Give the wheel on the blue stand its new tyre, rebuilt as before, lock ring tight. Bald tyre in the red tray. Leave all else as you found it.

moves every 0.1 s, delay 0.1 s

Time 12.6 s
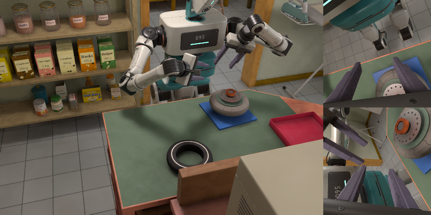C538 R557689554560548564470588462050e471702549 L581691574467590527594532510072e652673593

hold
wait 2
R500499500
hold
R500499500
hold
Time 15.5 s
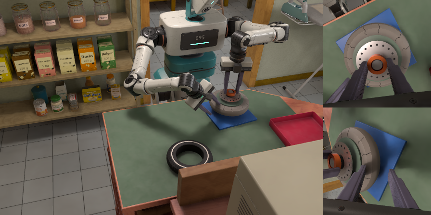C538 R568723532554576536438565456051e477703548 L588710545500600500600500499043e645656592

R500507500
R501508500
R501509500 L500505500501496500500
L500505500501477501500
L500505500501456501500
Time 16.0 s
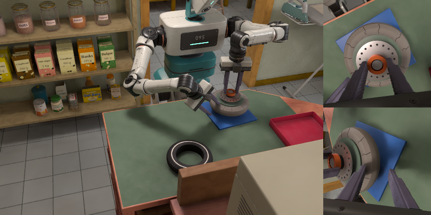C538 R568723532555575537438566457051e477703548 L588710545501600499600499506043e645656592

L500505500501446500500
L500505500501444500500
L500505500500444501500e501491504
L500505500500444501500
L500505500501444501500
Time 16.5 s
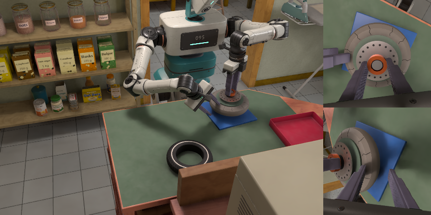C538 R568723532555575537438566457051e477703548 L588710545501600499557500582043e645653594

L500505500501445501500
L500505500500445501500
L500505500500444501500e499491504
L500505500501444501500e498489504
L500505500501445501500
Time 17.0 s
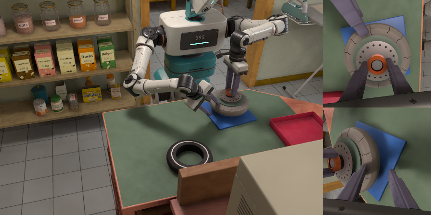C538 R568723532555575537439566457051e477703548 L588710545500600499448501586043e644646596

L500505500501445500500
L500505500501445501500
L500505501501444501500
L500505501501444501500
R500509501 L500504500501445501500e495488505
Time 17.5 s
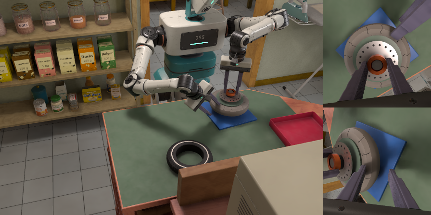C538 R568723532555575537438566457051e477703548 L588710545501600499400501498043e642641598

L500504500501445501500e494487505
R500507501 L500504500501444501500e494489505
R500505501 L500504500501444501500e494489505
R500503500 L500504500500445501500
R500502500 L500504500500445500500
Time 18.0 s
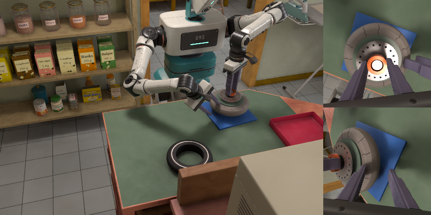C538 R568723532554575537438566457051e477703548 L588710546500600500451500413043e638634601

L500504500500445500500
R500502500 L500504500500448500500
L500504500500467500500
hold
hold
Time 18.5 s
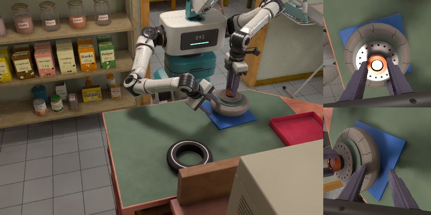C538 R568723532554576537437565457051e477702548 L588710546500600500529500404043e635629603

hold
L500504500500501500515
L500504500500502500500
L500505500500503500500
L500505500500508500500
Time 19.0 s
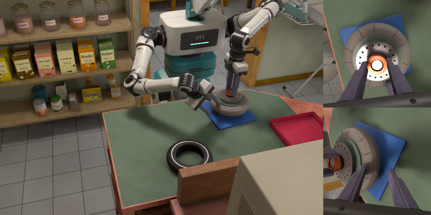C538 R568723532554576536437565457051e477702548 L588710546500600500527500404053e635629603

L500503499500526500500
L500499499500545501500
L500500500500553501500
L500500500500554500500e507510496
L500500500500554500500
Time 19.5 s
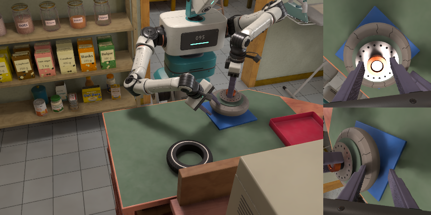C538 R568723532554576537437565457051e477702548 L588711546500600500451500413058e639635600

L500500500500554500500
L500501499500554500500
L500501499500554500500
L500500500500553500500
L500500500500553500500e505509498
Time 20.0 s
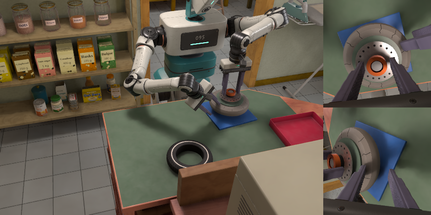C538 R568723532554576537437565457051e477702548 L588711545500600500400500497058e642642597

L500501500500554501500
L500501500500554500500
L500500500500554500500
L500500500500554500500
L500500499500554500500e502508497
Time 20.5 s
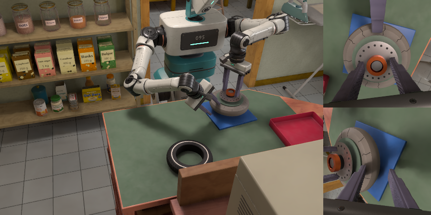C538 R568723532554576537437565457051e477702548 L588711546500600500446500584058e644648595

L500500500500554500500
L499501500500554500500
L500501500500554500500
L500500500501554500500
L500500500501554500473e500506498
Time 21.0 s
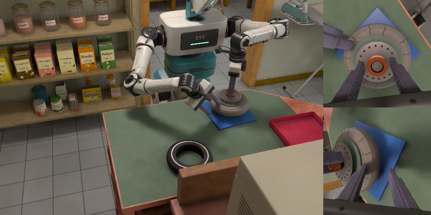C538 R568723532554576537437565457051e477702548 L588711546500600500545500589058e645653593

L500500499500554500500
L500500500500550500500
L500501500500531500500
L500501499500507500500
L500501499500479500500
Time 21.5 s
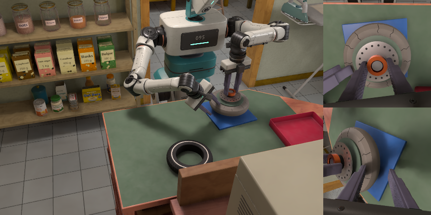C538 R568723532554576537437565457051e477702548 L588711546500600500591500542044e645656593

L500501499500456500500
L500500500500446500500e499490503
L500500500500445500500
L500500500500445500500
L500500500500445500500
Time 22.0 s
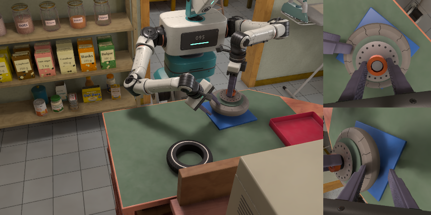C538 R568723532554576537437565457051e477702548 L588711546500600500518500598044e645652594

L500500500500446500500e497489503
L500500500500446500500
L500499500500445500500
L500499500500445500500
L500499500500445500500e496488504
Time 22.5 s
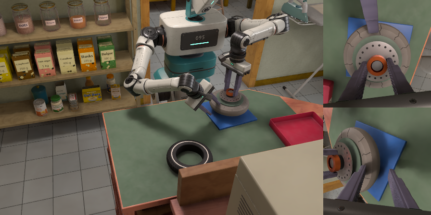C538 R568723532554576537438565457051e477702548 L588710545500600500424500565044e644646596

L500499500500445500500
L500499500500445500500
L500499500500445500500
L500498500500445500500e494486505
L499498500500446500500
